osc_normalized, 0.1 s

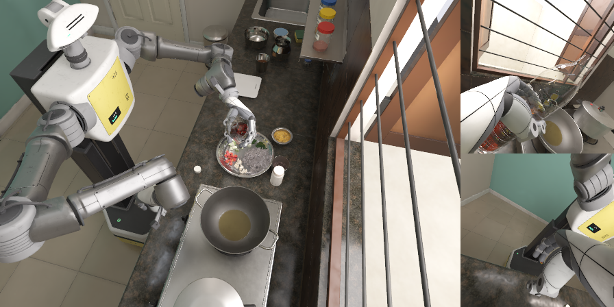R 400 -340 213, 0 0 -100, -97 26 -1, 49, tips 13 18 134, 26 83 135, 7 83 135, -11 43 71. L 623 -100 358, -3 -84 -55, -100 5 -2, 30, tips 15 -29 132, 24 -81 135, 7 -68 138, -11 -76 131. Camera 731 -633 1094, -13 54 -83, 97 25 1

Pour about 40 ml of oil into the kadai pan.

[0.000, 0.000, 0.000, 0.000, 0.000, 0.000, 0.07, 0.000, 0.000, 0.000, 0.000, 0.000, 0.000, 0.000, 0.000, 0.000, 0.000, 0.000, 0.000, -0.070, 0.130, -0.013, -0.086, 0.003, 0.029, 0.71, 0.000, 0.000, 0.000, 0.000, 0.000, 0.000, 0.000, 0.000, 0.000, 0.000, 0.000, 0.000]
